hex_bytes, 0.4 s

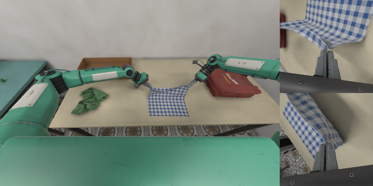R 366 537 439, -46 87 -20, 48 43 77, 2. L 71 541 440, 71 71 0, -71 71 2, 2. Base. Head 0 55. Camera 1487, 0 82 57, 100 0 0

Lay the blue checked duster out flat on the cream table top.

8959CF8D8800800800FFF67990D8EB800800800F4B800800800800800
